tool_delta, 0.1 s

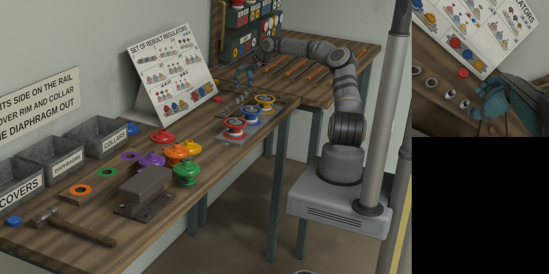R 175 787 2147, 0 100 0, -80 0 60, 32, tips 12 17 105, 20 62 105, 6 62 106. Base. Camera 850, 2 42 91, 100 -4 0

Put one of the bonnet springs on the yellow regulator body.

R500500506t500500500i500500500m500501500 B500500500
